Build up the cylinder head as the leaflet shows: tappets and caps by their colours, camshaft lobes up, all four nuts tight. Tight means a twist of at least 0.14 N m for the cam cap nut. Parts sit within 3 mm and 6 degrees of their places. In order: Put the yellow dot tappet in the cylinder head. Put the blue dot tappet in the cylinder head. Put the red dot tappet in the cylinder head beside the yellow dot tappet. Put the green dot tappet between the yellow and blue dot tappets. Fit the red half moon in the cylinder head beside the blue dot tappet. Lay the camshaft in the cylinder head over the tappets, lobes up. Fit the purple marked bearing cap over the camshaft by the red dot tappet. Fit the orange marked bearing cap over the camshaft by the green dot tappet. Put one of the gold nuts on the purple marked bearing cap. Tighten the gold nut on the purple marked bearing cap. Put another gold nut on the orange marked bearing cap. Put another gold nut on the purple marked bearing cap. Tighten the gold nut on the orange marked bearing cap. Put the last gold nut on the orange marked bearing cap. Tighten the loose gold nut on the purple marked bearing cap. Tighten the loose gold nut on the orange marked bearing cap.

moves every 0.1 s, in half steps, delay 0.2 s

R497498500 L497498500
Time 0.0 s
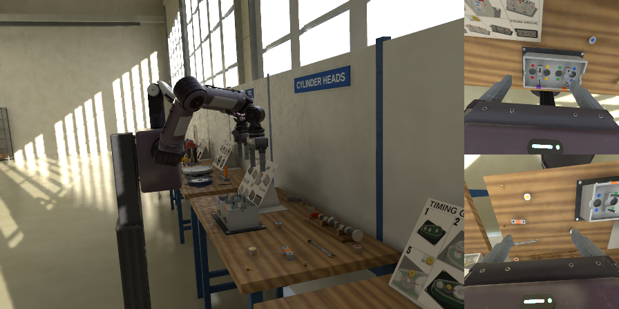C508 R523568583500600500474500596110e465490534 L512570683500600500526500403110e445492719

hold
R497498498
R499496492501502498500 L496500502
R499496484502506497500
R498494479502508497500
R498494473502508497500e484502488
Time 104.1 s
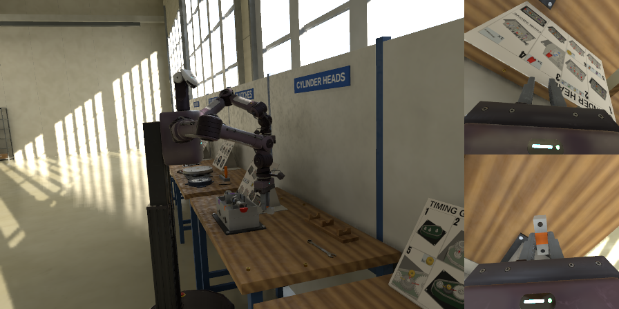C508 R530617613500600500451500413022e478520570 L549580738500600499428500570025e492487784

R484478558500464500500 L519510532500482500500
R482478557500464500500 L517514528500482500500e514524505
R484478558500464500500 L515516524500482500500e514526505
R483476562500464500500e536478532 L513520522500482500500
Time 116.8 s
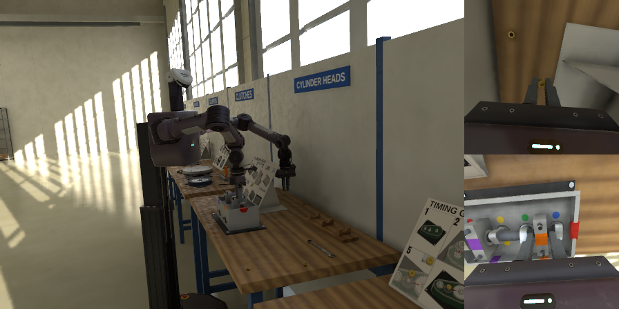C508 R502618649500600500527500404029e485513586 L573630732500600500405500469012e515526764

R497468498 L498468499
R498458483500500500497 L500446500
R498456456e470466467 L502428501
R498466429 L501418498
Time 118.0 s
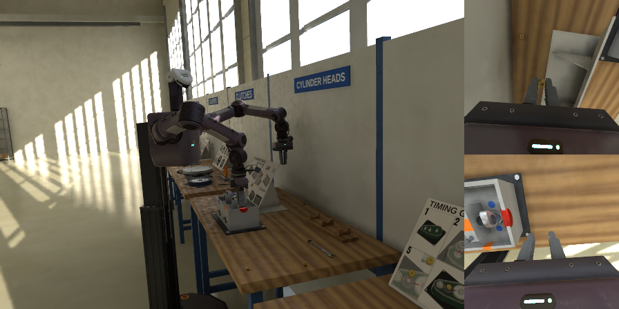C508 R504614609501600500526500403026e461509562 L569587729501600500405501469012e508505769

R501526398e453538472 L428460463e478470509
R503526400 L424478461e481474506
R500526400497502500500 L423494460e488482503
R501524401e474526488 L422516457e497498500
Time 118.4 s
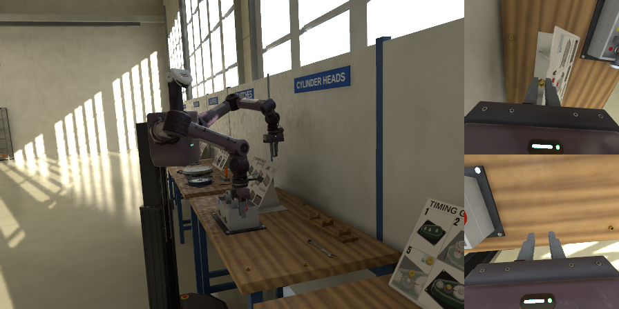C508 R505620587500600501525501403026e449516553 L555576722501600500405501469012e502495772

R501524401500502500500 L426538455e509510494
R500526400500502500500 L432554451e520514487
R503524402 L434558451
R502526404e501526498 L433558450500498500500
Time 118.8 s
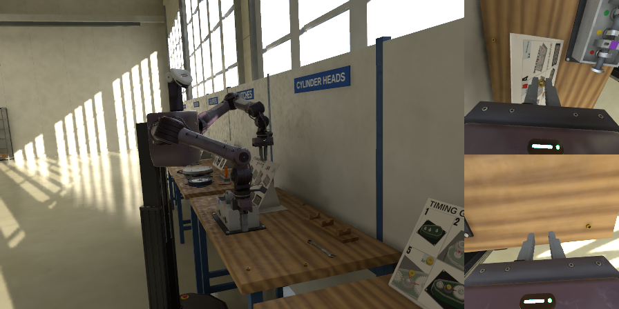C508 R506626564500600500524501403026e442521550 L539581711500600500405500469012e500493773

R500530403498502499500 L431552448
R499530412 L427546448
R502526424 L426540445
R501526446 L425538446
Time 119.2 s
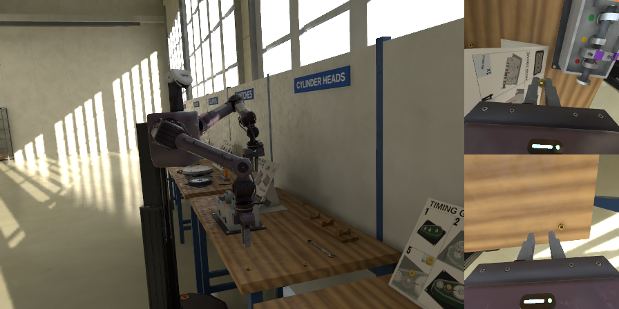C508 R507633540500600500523500403026e442526550 L522595698500600501405501468012e508497765

R500524467 L424536445
R500516487 L430536450
R498506499 L441536458
R499498502 L457534470
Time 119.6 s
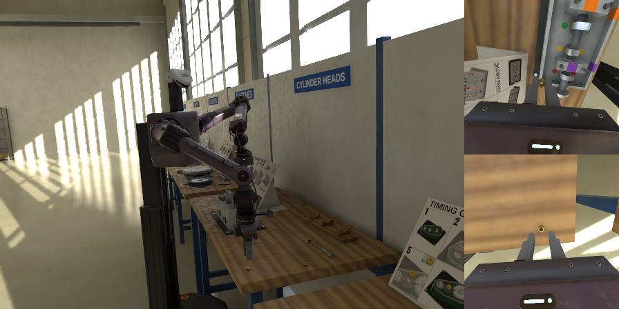C508 R507639531500600500523500403026e446529551 L508603686500600501405500469012e513500754

L475528484
L488520493
hold
hold
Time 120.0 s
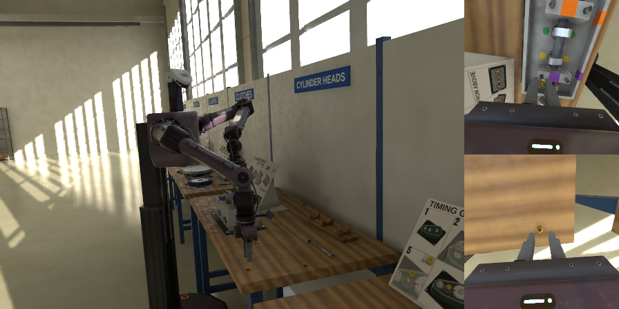C508 R507639531500600500523500403026e446529552 L500610680500600501405500468012e518504742

L499498504498500499500
hold
hold
hold
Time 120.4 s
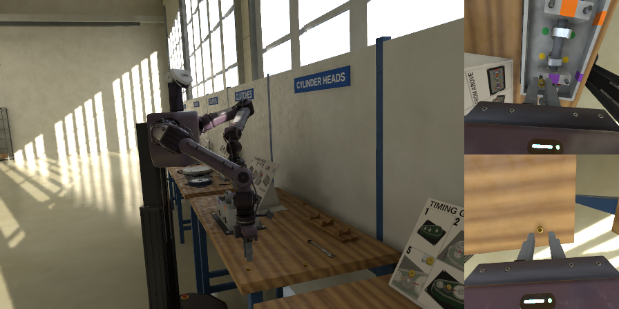C508 R507639531501600500523500403026e446529552 L500610680500600500405500468012e518505742

R498498503
R498498506 L500500503
R498496506
L499500504
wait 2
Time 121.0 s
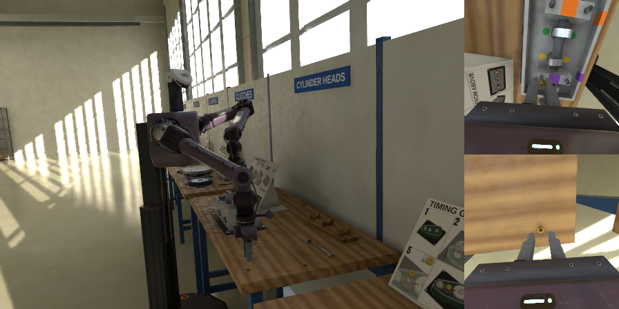C508 R507639531500600500523500403026e446529552 L500610680500600500405500468012e518505742

hold
L499502502
L500504500
L500504500
L499504502
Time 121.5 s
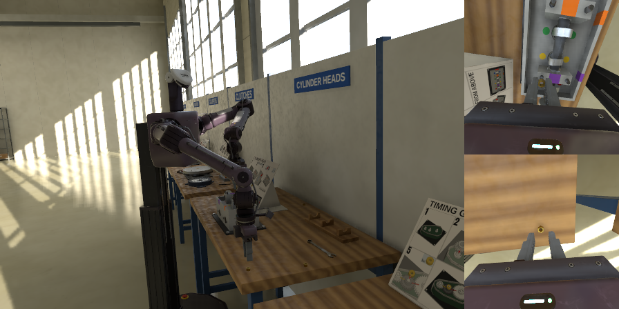C508 R507639531501600500523500403026e446529552 L500611680500600500405500468012e519506742

L499506502
L499508502
L498508503
L500508503
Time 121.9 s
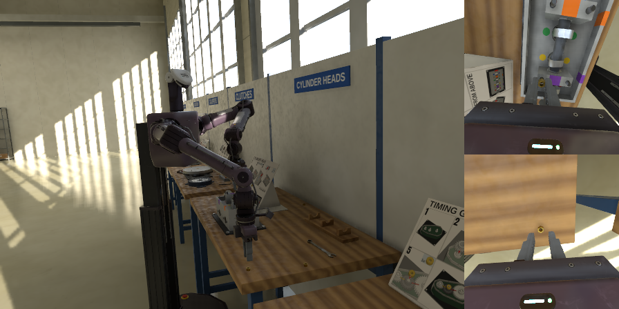C508 R507639531500600500523500403026e446529552 L501612680500600500405500468012e519507741

L500508503e502500494
L499506502
L499504502
hold
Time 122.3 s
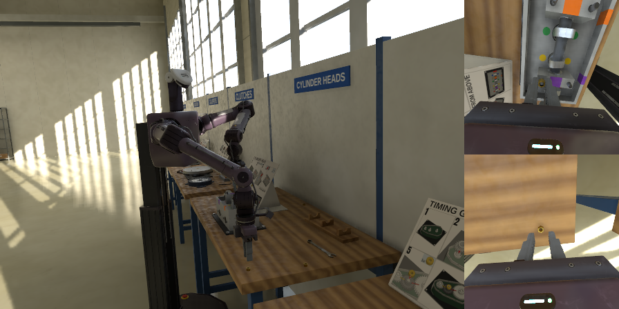C508 R507639531501600500523500403026e446529552 L501614680500600500405500469012e519507741

hold
L499502502500542500500
L499502502500586500500e497486490
L499502502500600500500
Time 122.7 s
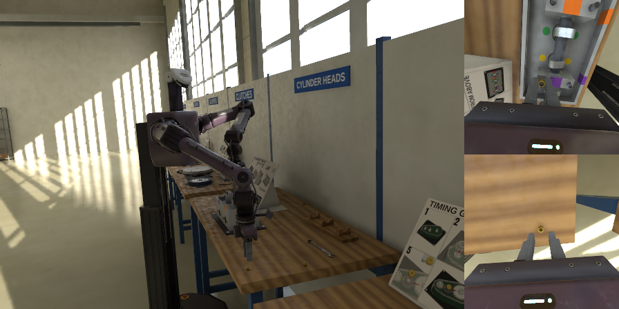C508 R507639531501600500523500403026e446529552 L500614680500600500402500481012e519506740

L500502503500602500500e495480486
L500502503500602500500
L500502503500602500500
L502502501500602500500e494480485
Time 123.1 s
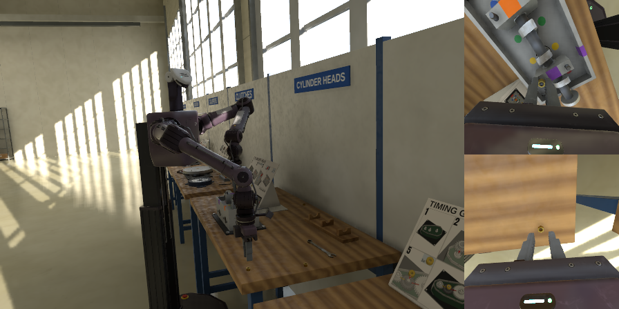C508 R507639531501600500523500403026e447529552 L500614680500600500416500554012e518502738

L502502501500600500500
L502502501500600500500e492478481
L502502501498602499500
L502502501498602499500e492478481
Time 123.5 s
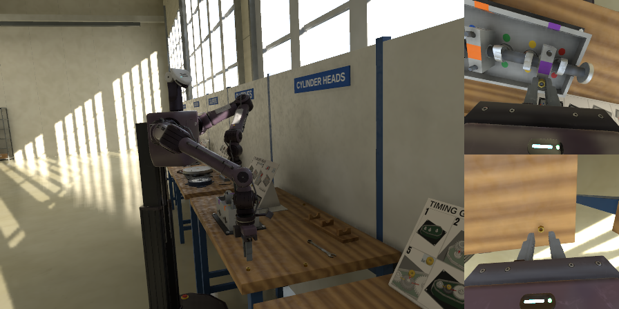C508 R507639531501600500523500403026e446529552 L500614680499600500477499597012e516497735

L502502501500602500500
L502502501500602500500e497494490
L502502501500602500500
L500502500497602500500e500500497
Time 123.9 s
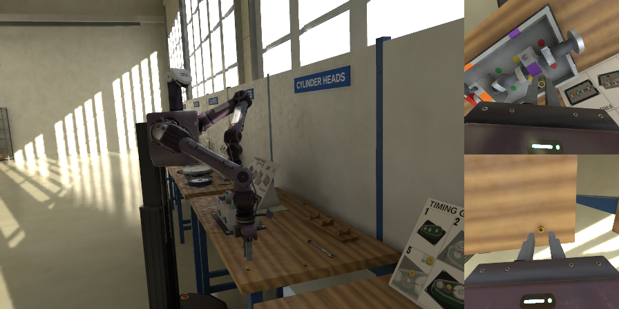C508 R507639531501600500523500403026e447529552 L500614680500600501552500586012e515493732

L500502500497602500500e505512506
L500502500500602500500
L500502500500602500500e501504496
L500502500499600502500e503506500
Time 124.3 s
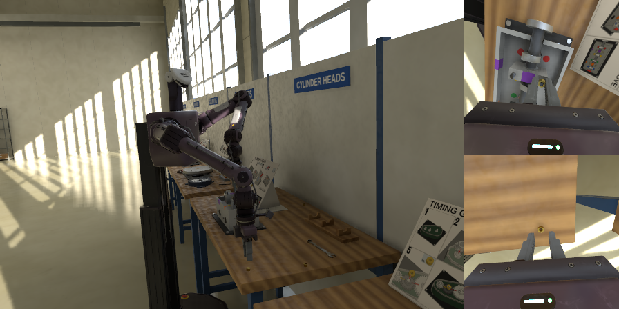C508 R507639531500600500523500403026e447529552 L500614680500600500594500534012e515493732

L500502500499600502500
L500502500500602500500e504506501
L500502500500602500500
L500502500499602502500
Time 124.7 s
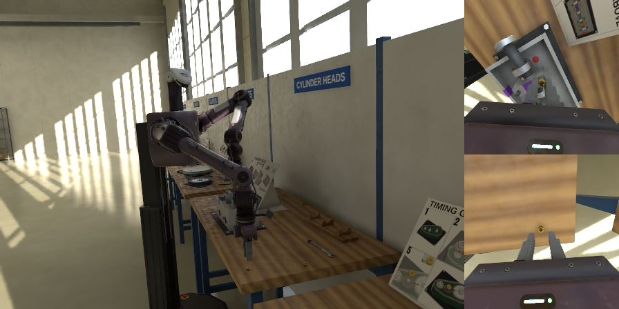C508 R507639531501600500523500403026e447529552 L501614680500600501587500451012e515493732

L500502500499602502500e503504500
L500502500500602500500
L500502500500594500510
L500502500500558500508
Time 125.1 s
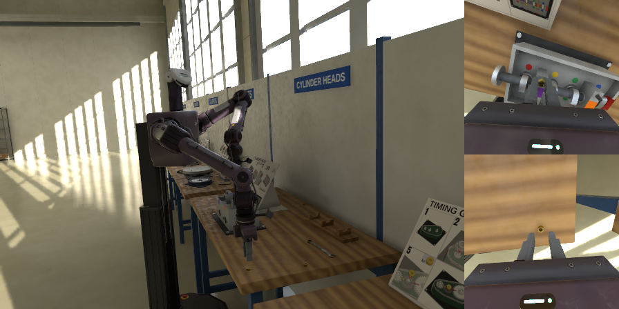C508 R507639531501600500523500403026e447529552 L501614680500600501528501404012e514492731

L499502502500522500500
hold
L498500503500492500500
L498498503498454499500
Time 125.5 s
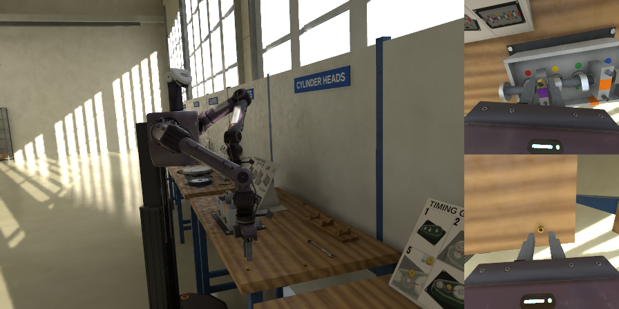C508 R507639531500600500523500403026e447529552 L501615680500600501502501400022e514491730

L496498502498416499500
L498500503500400500500
L499500502500396500500
L499500502498396499500
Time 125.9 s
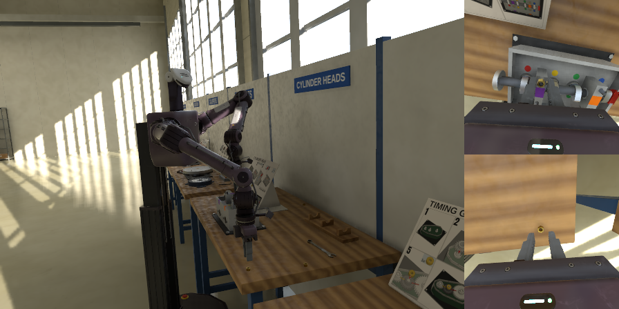C508 R507639531501600500523500403026e446529552 L501615680500600500544500410020e515494732

L499500502498396499500e508520513
R498498503 L498498503500396500500
L498498503500396500500
L499500502498394499500
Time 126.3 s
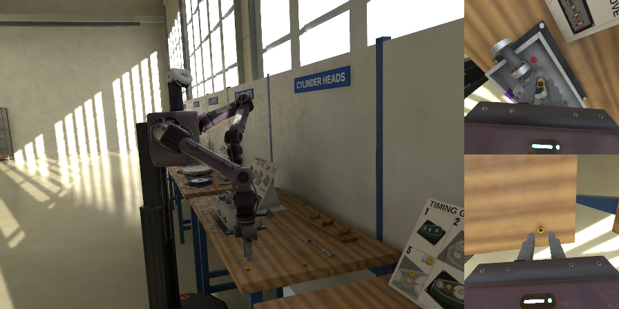C508 R507639531500600500523500403026e446529552 L501615680500600500598500478020e517500736

L499500502498394499500e506520509
L499500502500396500500
L499498502500396500500
L498498503500396500500
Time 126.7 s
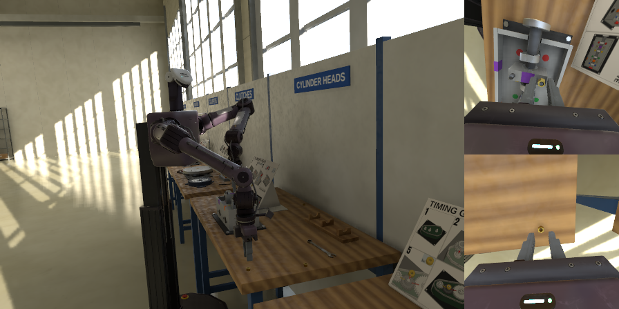C508 R507639532501600500523500403026e446529552 L501615680500600500588500547020e519504739

L498500503500396500500e504520505
L499500502501396498500
L499500502501396498500
L498500503500396500500
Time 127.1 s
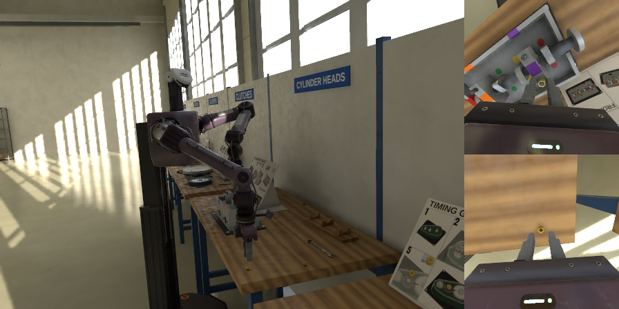C508 R507639532500600500523500403026e446529552 L501615680500600500518500598020e520510742

L498498503498396499500e501516508
L499498502498396499500
L499500502500396500500
L498500503500394500500e502518504
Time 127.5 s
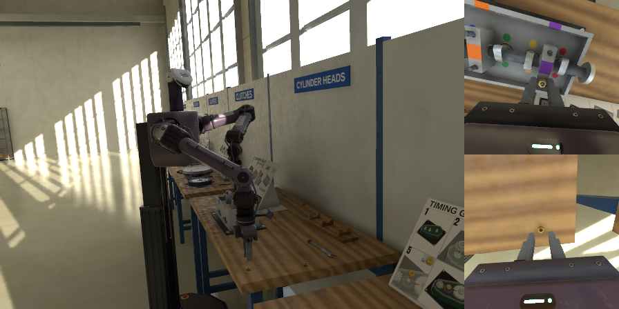C508 R507639532500600500523500403026e446529552 L501615680500600500451500587020e520513743

L498500503500396500500
L499498502500396500500
L499498502500396500500e501494496
L499500502500396500500e500486493
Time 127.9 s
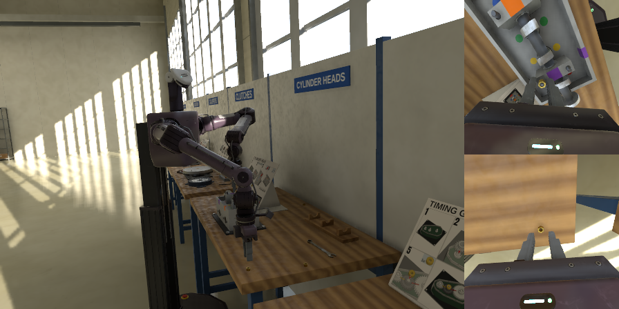C508 R507639531500600500523500403026e446529552 L501615680500600500401500515020e521518745

L498500503500402500480
L498500503500436500500
L499498504500474500500
hold
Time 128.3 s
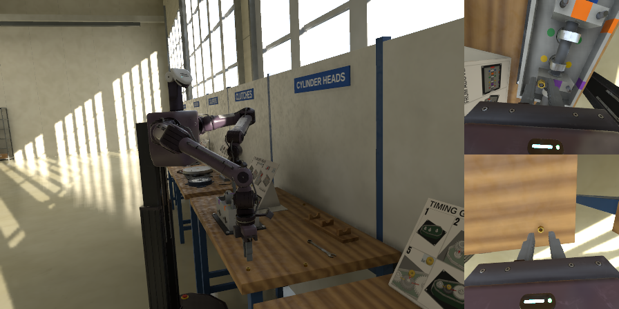C508 R507639531500600500523500403026e446529552 L501615680500600500413500451020e521518745

hold
L499500502
hold
hold
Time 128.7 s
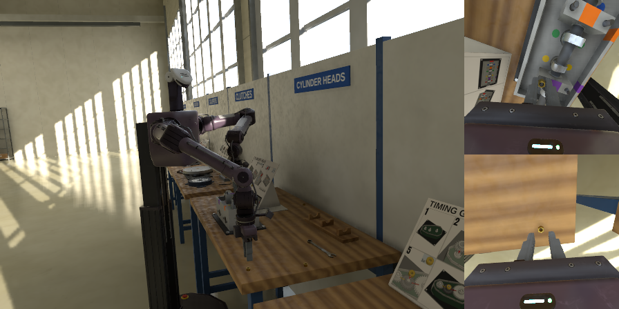C508 R507639531501600500523500403026e446529552 L501615680500600500415500448012e521518745

hold
L499500502500544500500
L499500502500588500500e498482489
L499500502500602500500
L499500502500604500500
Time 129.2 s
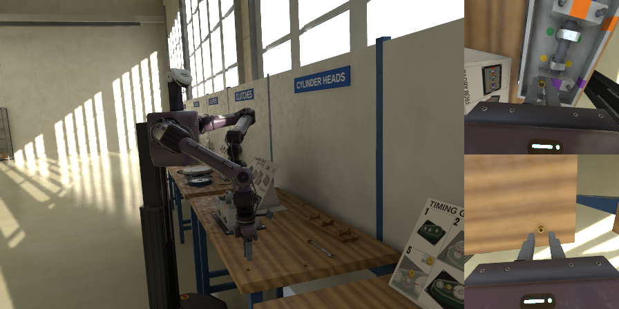C508 R507639532500600500523500403026e446529552 L501615680500600500402500479012e521516744

L500500503500604500500e499480494
L500500503500604500500
L500500503500604500500
L500500503500602500500e497480490
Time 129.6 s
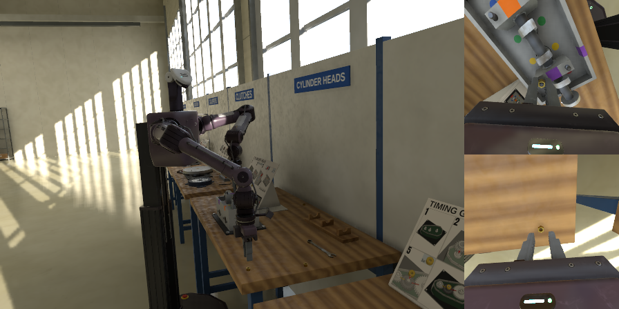C508 R507639531501600500523500403026e446529552 L500615680500600500411500546012e520513743

L502500501500602500500
L502500501500604500500
L502500501500604500500e497478490
L502500501500604500500
